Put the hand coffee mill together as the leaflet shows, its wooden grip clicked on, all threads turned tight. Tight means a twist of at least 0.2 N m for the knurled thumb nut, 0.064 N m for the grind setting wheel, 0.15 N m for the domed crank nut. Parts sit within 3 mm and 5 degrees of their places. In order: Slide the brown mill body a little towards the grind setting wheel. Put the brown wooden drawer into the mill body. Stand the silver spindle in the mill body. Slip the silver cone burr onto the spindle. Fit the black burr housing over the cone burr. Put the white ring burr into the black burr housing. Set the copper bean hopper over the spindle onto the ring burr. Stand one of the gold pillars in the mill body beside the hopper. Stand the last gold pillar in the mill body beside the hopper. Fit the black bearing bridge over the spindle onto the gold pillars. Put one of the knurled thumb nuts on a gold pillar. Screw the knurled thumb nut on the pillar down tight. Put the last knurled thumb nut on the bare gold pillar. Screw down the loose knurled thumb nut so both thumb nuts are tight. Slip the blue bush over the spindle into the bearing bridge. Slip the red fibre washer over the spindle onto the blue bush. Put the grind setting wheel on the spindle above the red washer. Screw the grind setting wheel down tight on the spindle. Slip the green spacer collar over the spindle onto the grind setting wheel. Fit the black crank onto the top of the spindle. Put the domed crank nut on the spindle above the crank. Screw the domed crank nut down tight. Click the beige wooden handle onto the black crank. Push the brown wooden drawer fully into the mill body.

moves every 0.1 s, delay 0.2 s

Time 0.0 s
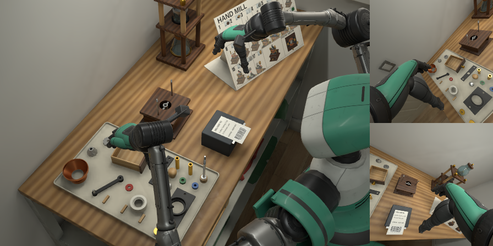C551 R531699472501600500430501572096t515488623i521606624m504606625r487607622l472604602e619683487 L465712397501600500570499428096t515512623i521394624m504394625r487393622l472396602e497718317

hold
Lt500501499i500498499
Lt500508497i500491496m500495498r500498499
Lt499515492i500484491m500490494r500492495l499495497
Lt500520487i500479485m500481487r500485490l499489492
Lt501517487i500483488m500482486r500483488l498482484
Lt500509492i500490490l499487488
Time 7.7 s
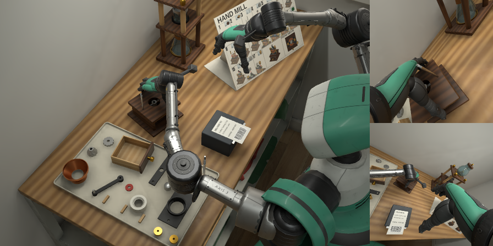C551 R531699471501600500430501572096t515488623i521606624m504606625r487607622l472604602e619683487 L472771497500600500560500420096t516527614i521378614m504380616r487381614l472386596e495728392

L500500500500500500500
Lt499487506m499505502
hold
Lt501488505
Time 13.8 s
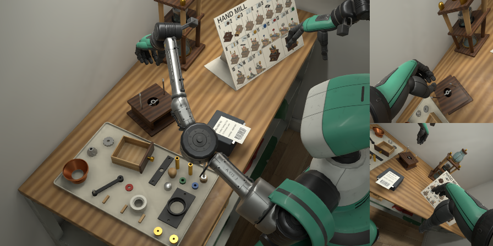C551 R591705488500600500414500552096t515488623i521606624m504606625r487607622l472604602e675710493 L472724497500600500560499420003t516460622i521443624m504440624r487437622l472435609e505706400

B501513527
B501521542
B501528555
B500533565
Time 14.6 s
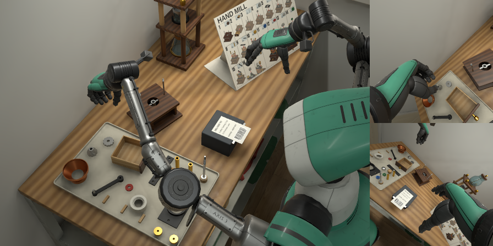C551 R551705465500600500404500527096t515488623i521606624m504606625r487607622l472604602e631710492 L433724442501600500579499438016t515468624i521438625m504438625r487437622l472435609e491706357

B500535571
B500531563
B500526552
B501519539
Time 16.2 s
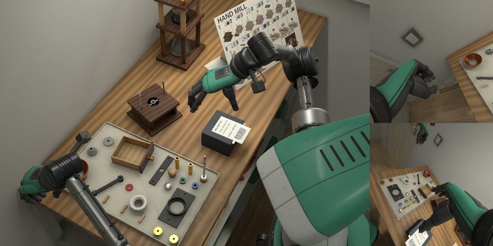C551 R517705430500600500400500499096t515488623i522605624m504606625r487590622l472597605e585710478 L410724375501600500593499463016t515468624i521438625m504438625r487437622l472435609e489706310

Rr502477457l505462455
Rl501489465
Rl500500486
Rr500500498l500501494
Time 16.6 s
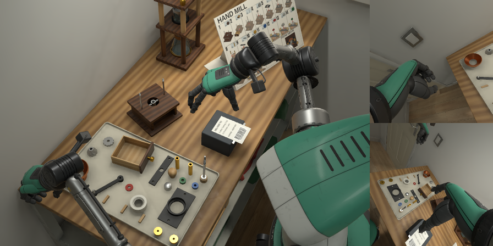C551 R517705430500600500400500499096t515488623i523606624m506606625r490539571l478538564e585710478 L410724375501600500593499463016t515468624i521438625m504438625r487437622l472435609e489706310

R500500499r500500498
R499501497498500499500r500500498
R496503492494499499500r500500498
R493505487490499498500
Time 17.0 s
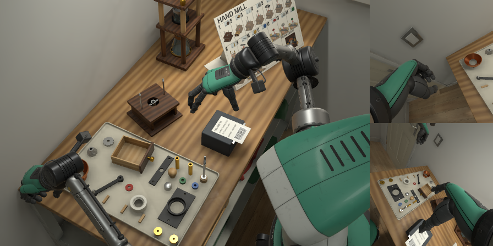C551 R517706429500600499400500499096t515488623i523606624m506606625r490539569l478539560e585710478 L410724375501600500593500463016t515468624i521438625m504438625r487437622l472435609e489706310

R491506482486499496500r500500498
R490507477481500494500r500501499
R488507472477500493500r500501499
R486506468472501491500e494503500
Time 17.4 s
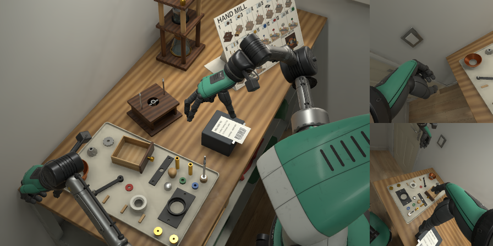C551 R513708420506597476400506498096t515488623i523606624m506606625r490540567l478539560e583711478 L410724375501600500593500463016t515468624i521438625m504438625r487437622l472435609e489706310

R484504465468503488500e494502500
R482500464464506485500e493503500
R479496465460509481500e492504500
R474492468456512478500e493507501
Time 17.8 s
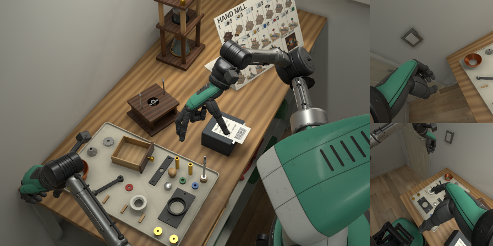C551 R506708404519573435403523497096t515488623i523606624m506606625r490540566l478539560e580712478 L410724375500600500593500463016t515468624i521438625m504438625r487437622l472435609e489706310

R467489475453515474500e490510501
R458488484450519469500e490510500
R448490496448523464500e490510500
R438497510447526460500e489512500
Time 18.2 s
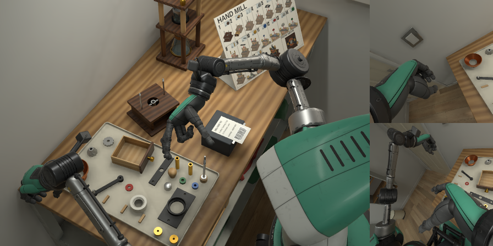C551 R491701394516508402417555491096t515488623i523606624m506606625r490540566l478539560e576715479 L410724375500600500593500463016t515468624i521438625m504438625r487437622l472435609e489706310

R430509525447529457500e490513500
R428523536447531456500e491514500
R435528538448530459500e492514500
R449525536451529463500e495510500
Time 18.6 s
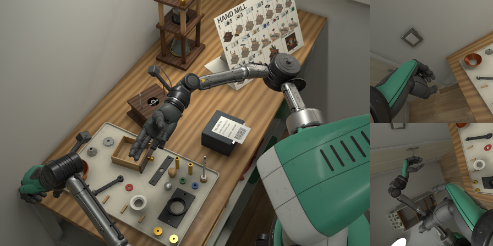C551 R465702403470449419447579469096t515488623i523606624m506606625r490540566l478539560e571720478 L410724375500600500593500463016t515468624i521438625m504438625r487437622l472435609e489706310

R462518535454529465500
R473522536456529465500
R481536537457529463500e499505500
R485549540461529462500e498504500
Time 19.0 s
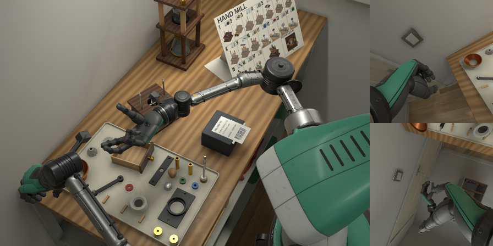C551 R446712421420443482466568435096t515488623i523606624m506606625r490540566l478539560e569723478 L410724375500600500593500463016t515468624i521438625m504438625r487437622l472435609e489706310

R484553546467529463500e491503498
R481549553472529466500
R484546551475527468500
R491543544477524468500
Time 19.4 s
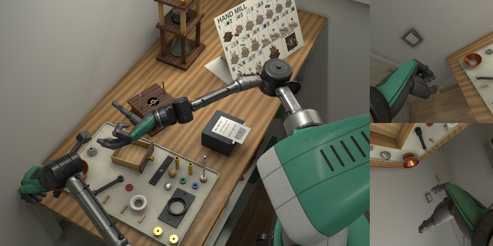C551 R438737445409501541464547419096t515488623i523606624m506606625r490540566l478539560e566724478 L410724375501600500593499463016t515468624i521438625m504438625r487437622l472435609e489707310

R500541534477521469500
R507538522477518469500
R512533511477515470500
R515527502478512472500
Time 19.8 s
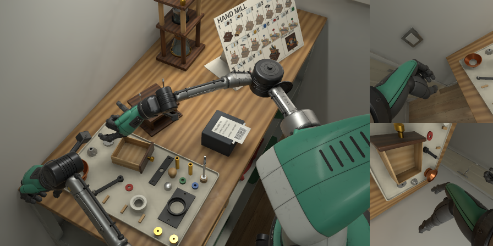C551 R439756458435553555459537416096t515488623i523606624m506606625r490540566l478539560e559722475 L410724375500600500593500463016t515468624i521438625m504438625r487437622l472435609e489706310

R517520495478509474500
R518513489479507476500e486496492
R518506486480505478500e486494492
R516500484481503481500e489496493
